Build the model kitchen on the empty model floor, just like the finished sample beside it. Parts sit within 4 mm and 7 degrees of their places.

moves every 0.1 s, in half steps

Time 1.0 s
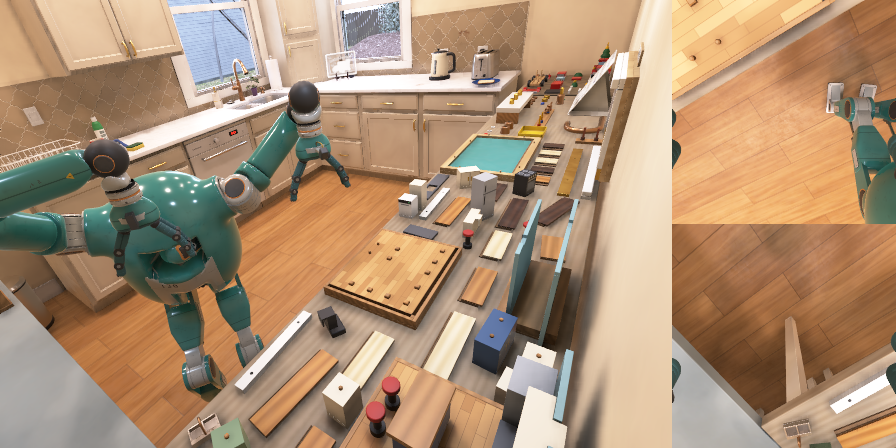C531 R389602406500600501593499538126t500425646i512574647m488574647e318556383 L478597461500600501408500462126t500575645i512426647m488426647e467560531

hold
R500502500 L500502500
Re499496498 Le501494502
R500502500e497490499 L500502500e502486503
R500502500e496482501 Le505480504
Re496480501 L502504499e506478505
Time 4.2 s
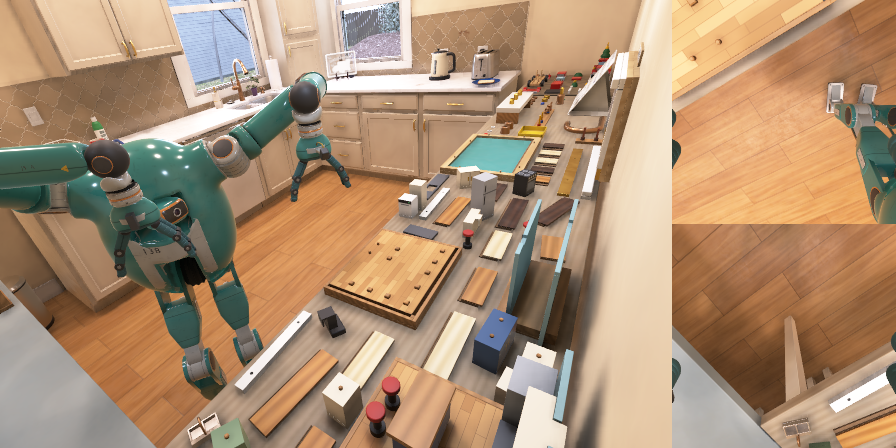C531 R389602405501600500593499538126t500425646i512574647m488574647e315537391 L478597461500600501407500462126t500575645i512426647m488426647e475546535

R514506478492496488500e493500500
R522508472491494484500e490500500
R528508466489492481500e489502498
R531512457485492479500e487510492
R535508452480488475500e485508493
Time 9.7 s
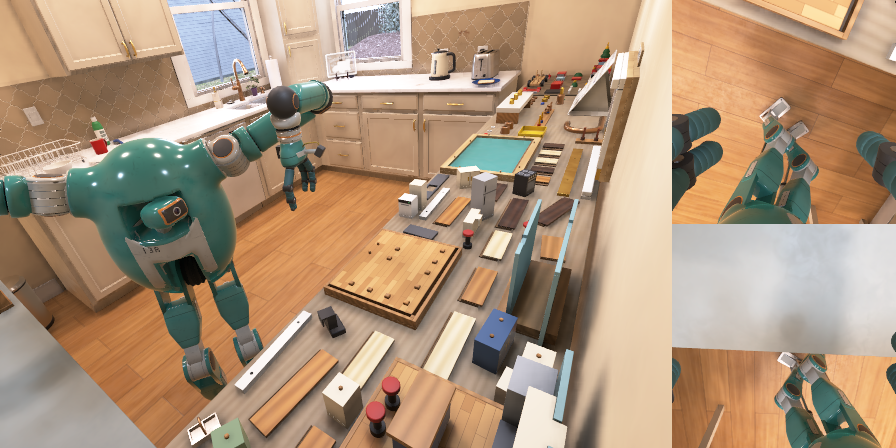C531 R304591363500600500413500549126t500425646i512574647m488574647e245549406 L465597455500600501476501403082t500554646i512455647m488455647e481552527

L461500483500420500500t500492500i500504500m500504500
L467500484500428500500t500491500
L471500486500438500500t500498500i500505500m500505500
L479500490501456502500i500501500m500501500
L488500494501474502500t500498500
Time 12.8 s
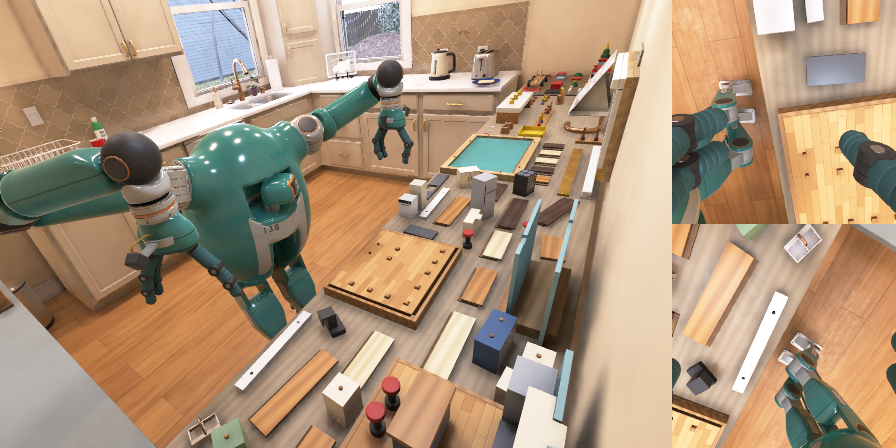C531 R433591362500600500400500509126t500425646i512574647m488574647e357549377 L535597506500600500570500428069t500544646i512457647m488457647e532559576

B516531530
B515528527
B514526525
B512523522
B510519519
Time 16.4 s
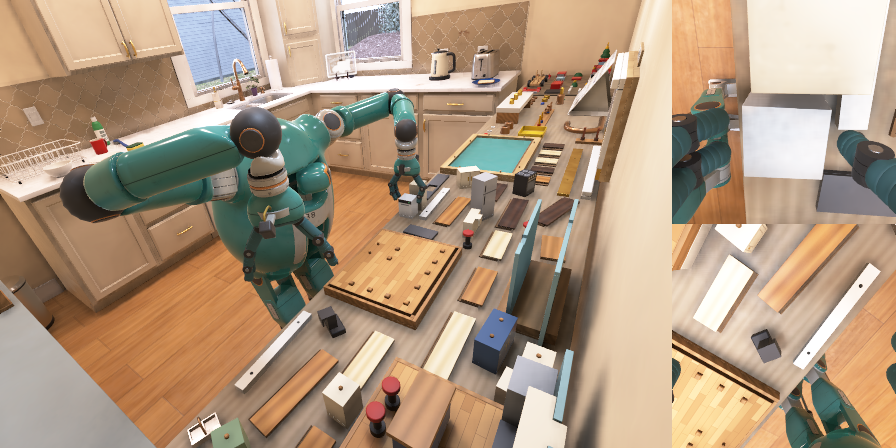C531 R470591372500600500400500496126t500425646i512574647m488574647e397549378 L546644522500600500580500439065t500541646i512460647m488460647e548578596

L500514500t500495500i500505500m500505500
Lt500494499i500504500m500504500
Lt500498500
Lt500495499i500504499m500504499
Lt500497500i500503500m500503500
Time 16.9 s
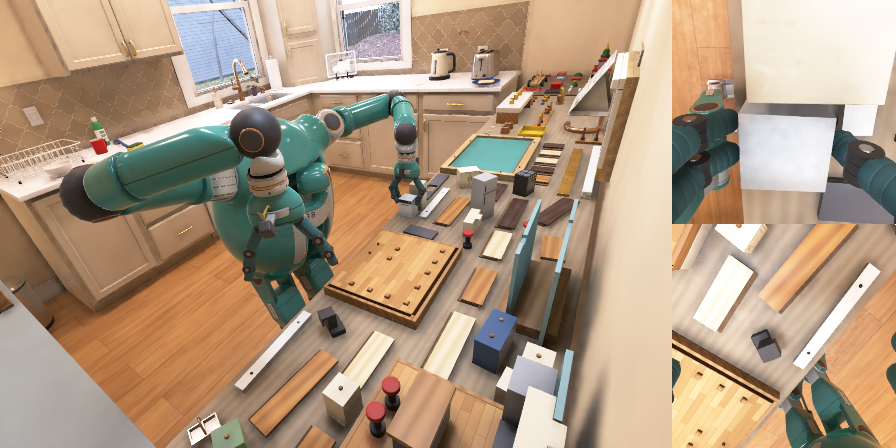C531 R470591372500600500400500496126t500425646i512574647m488574647e397549378 L545645522500600500580500439052t500535645i512466646m488466646e548579596

Lt500495500i500505500m500505500
Lt500496500i500505500m500505500
Lt500495500i500503500m500503500
Lt500488497i500508498m500508498
Lt500481495i500513497m500513497
Lt500484495
Lt500484496
Lt500486497i500512498m500512498
Lt500487497m500511498
L500498500t500488497i500511498
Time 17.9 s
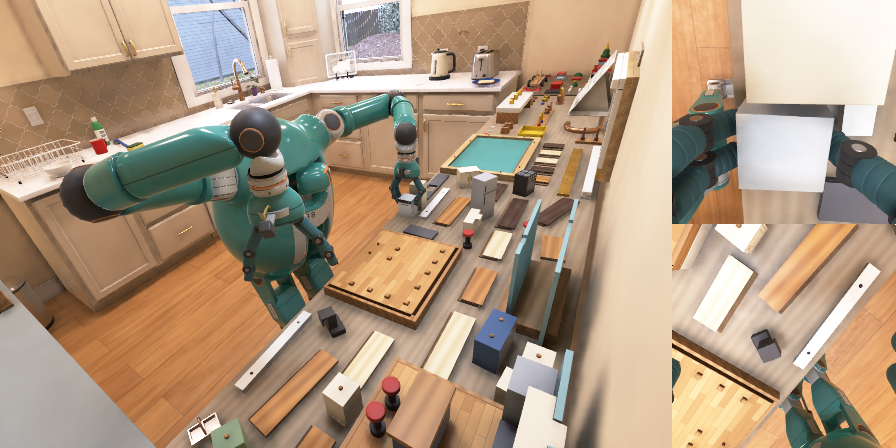C531 R470591372500600500400500496126t500425646i512574647m488574647e397549378 L546645522500600500580500439045t500531645i512469646m488469646e548579596

L500488500i500510498m500510498
L499472496499502498500t500488497i500509498m500509498
L499454481500510500500t500489497
L499442464500518500500
L499452435500530500500m500509499e543522432
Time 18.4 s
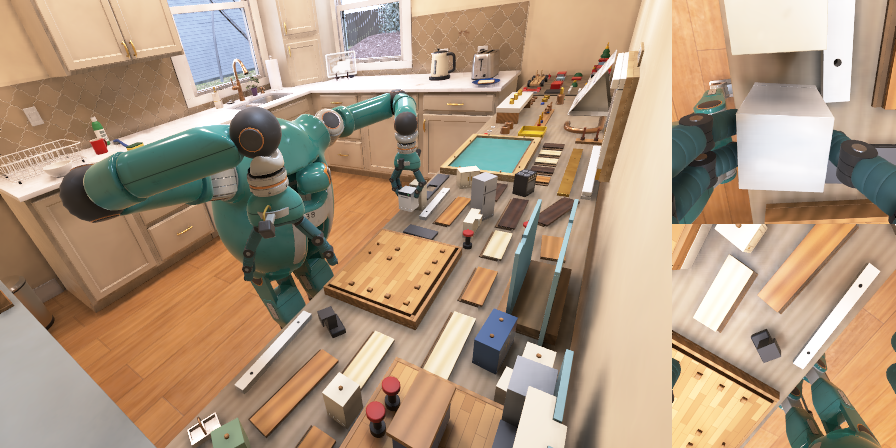C531 R470591372500600500400500496126t500425646i512574647m488574647e397549378 L546635516501600499573499432045t500531645i512469646m488469646e550578593

L496472413500542500500
L496488396501550502500
L497496386500554500500
L497500383500556500500e532514374
L496500384500556500500e521496379
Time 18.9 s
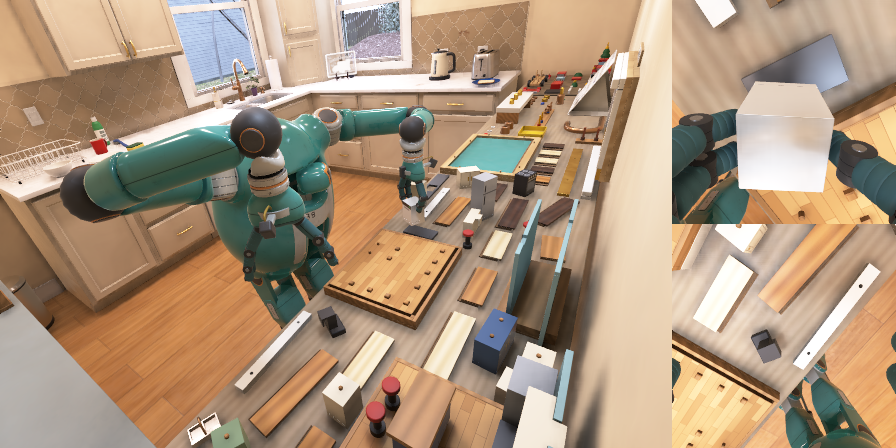C531 R470591372500600500400500496126t500425646i512574647m488574647e397549378 L544632486500600501532501405045t500531645i512469646m488469647e563587561

L497498383499556498500e510500381
L498500385499556498500e499506386
L497500383499556498500e491502388
L496500384497556499500
L496500384498556501500
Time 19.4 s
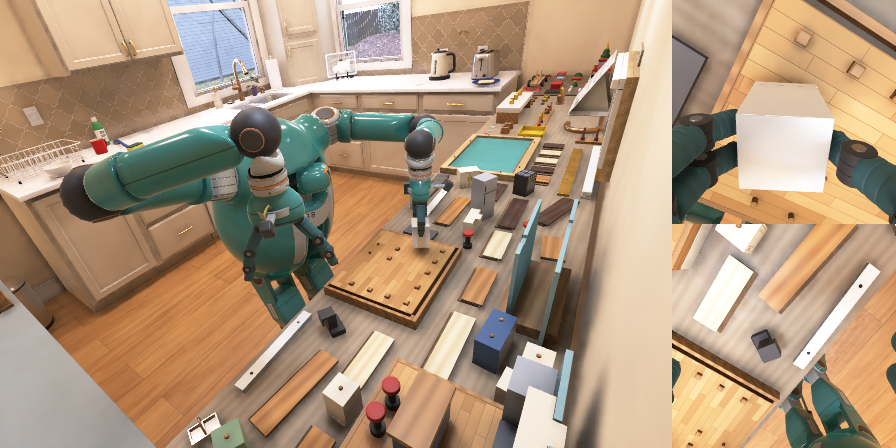C531 R470591372500600500400500496126t500425646i512574647m488574647e397549378 L543632454500600501479501402045t500531645i512469646m488469647e562587529

L498500385498556501500
L499500399497550499500
L498500416497540499500
L501500441497528499500
L501500466499518498500
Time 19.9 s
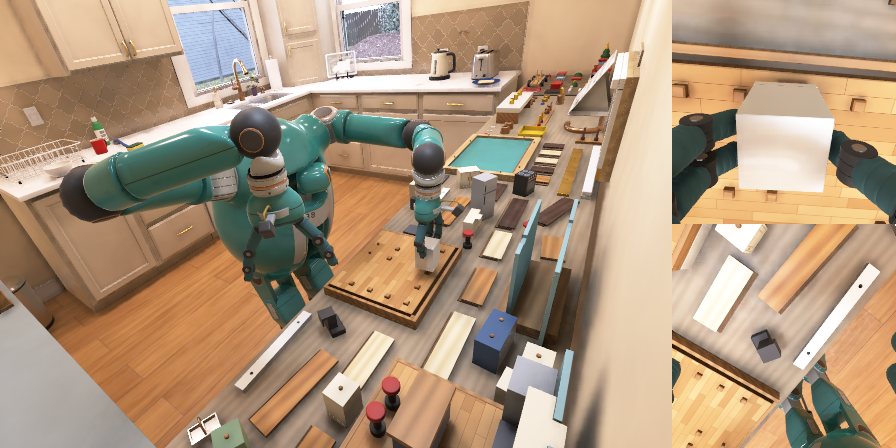C531 R470591372500600500400500496126t500425646i512574647m488574647e397549378 L542633431500600501444501417045t500531645i512469646m488469647e552584506

L501500484499508498500
Lt500489498i500508499
hold
hold
L498502501t500490498m500508498
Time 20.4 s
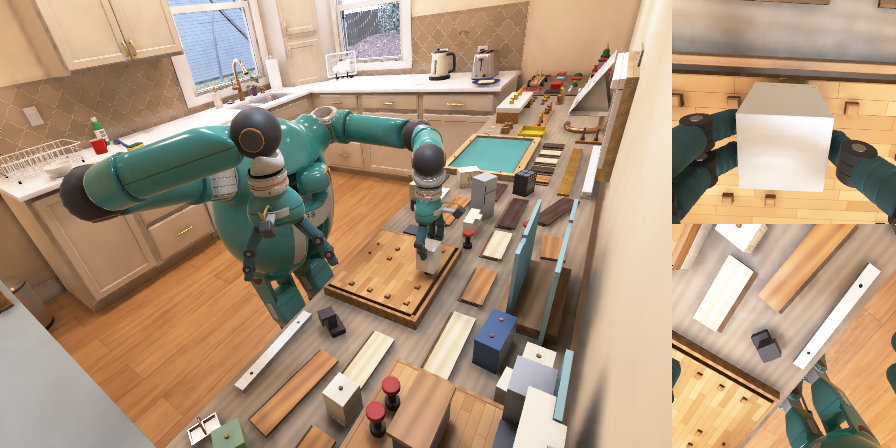C531 R470591372500600500400500496126t500425646i512574647m488574647e397549378 L542633430501600500442501418045t500531645i512469647m488469647e551584504

L497506499
L496508498
L496508498
L496508498
L497508499
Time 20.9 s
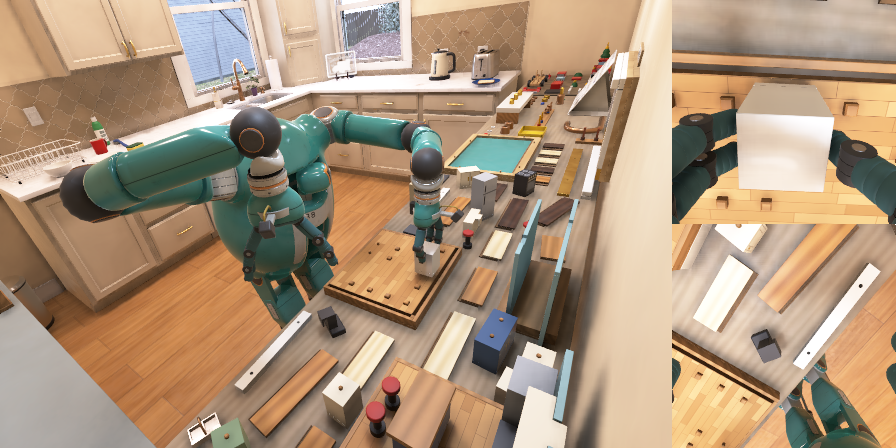C531 R470591372500600500400500496126t500425646i512574647m488574647e397549378 L541635430500600500442500418045t500531645i512469647m488469647e551585504

L497508499
L497508499
L497510499
L499510498
L500512500
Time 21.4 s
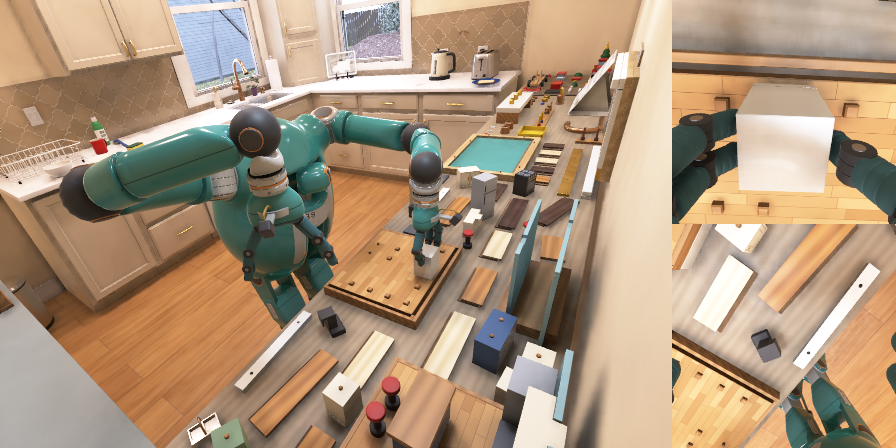C531 R470591372500600500400500496126t500425646i512574647m488574647e397549378 L541637429501600500442500418045t500531645i512469647m488469646e551586503

L500516500
L502500499
hold
L500496500
hold
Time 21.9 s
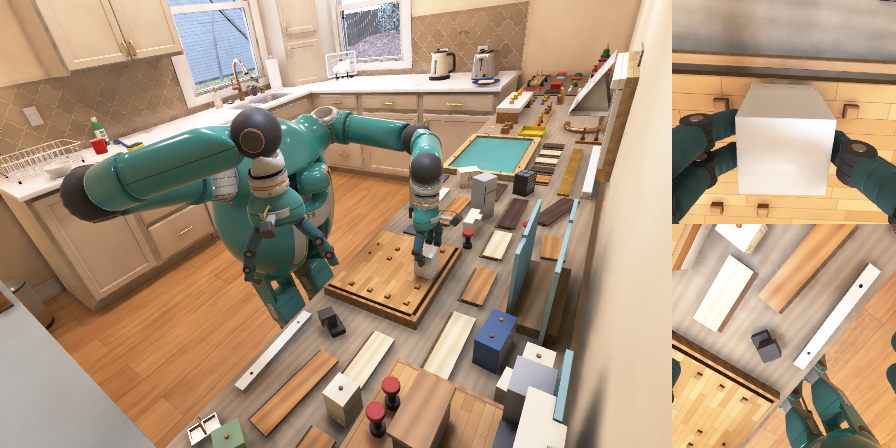C531 R470591372500600500400500496126t500425646i512574647m488574647e397549378 L541637429500600500442501418045t500531645i512469647m488469646e551586503

hold
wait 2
L501496502
L501494502
L500494500
hold
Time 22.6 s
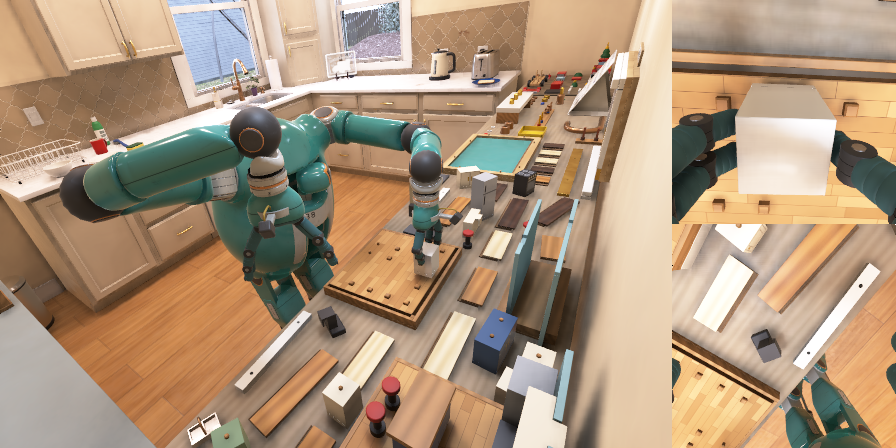C531 R470591372500600500400500496126t500425646i512574647m488574647e397549378 L541636430501600500442500418045t500531645i512469647m488469646e551585503

hold
hold
L500502500498500501500
L500506500495502503500
L501510502495502503500
L500512500497500502500
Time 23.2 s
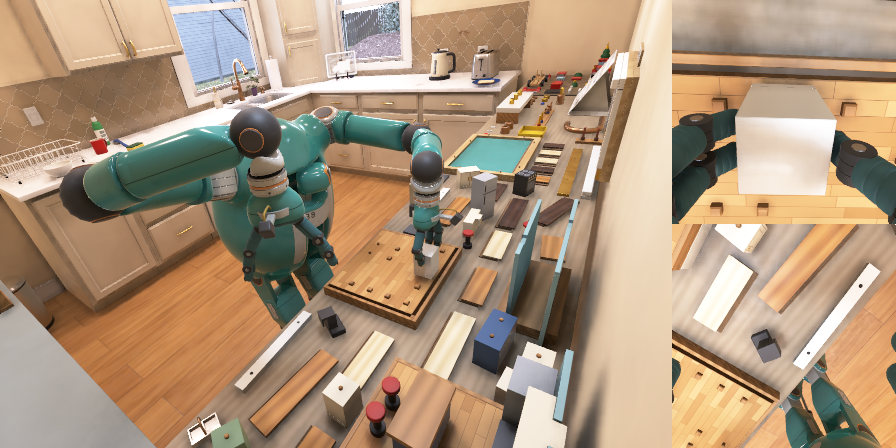C531 R470591372500600500400500496126t500425646i512574647m488574647e397549378 L541637430499600498442498419045t500531645i512469647m488469646e552587505

L500512500
L500514500
L500520500
L500522500
L500520500
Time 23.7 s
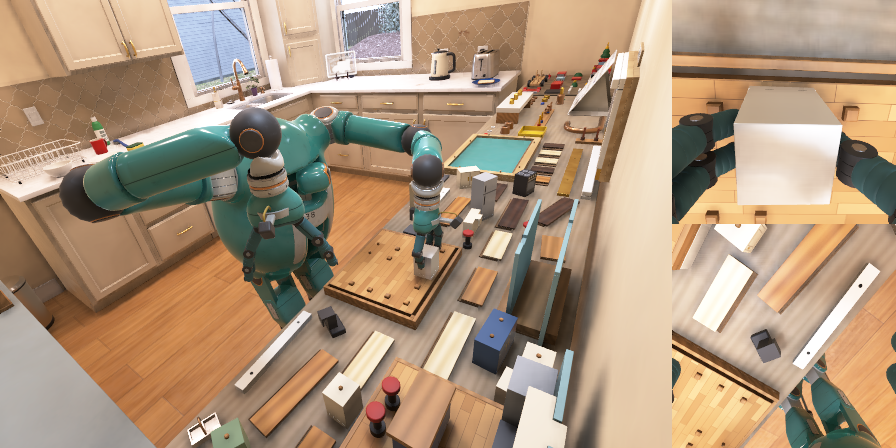C531 R470591372500600500400500496126t500425646i512574647m488574647e397549378 L541639429498600497442497419045t500531645i512469647m488469646e552588505

hold
hold
hold
L500502500
L500494500
L500492500
